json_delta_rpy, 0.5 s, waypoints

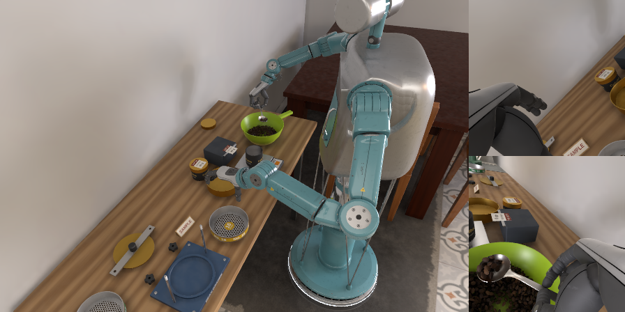R 453 -348 130, -20 36 -91, 92 39 -5, 0, tips 18 35 107, 20 53 107, 7 44 65. L 452 329 248, 28 -10 -95, -90 32 -30, 96, tips 15 12 123, 21 -106 124, 4 -106 125. Base. Camera 189 1081 1076, 21 -73 -65, -97 -23 -6

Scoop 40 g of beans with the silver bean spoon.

{"right": {"position": {"x": 0.2, "y": -0.2, "z": -9.6}, "rotation": {"roll": -4.6, "pitch": 2.6, "yaw": -0.6}, "thumb": {"thumb_x": 0.6, "thumb_y": 3.4, "thumb_z": -1.7}, "index": {"index_x": 0.4, "index_y": -2.9, "index_z": -1.7}, "middle": {"middle_x": 0.0, "middle_y": 0.0, "middle_z": -0.1}}, "base": {"forward": 0.0, "left": 0.2, "turn_left": 0.0}}
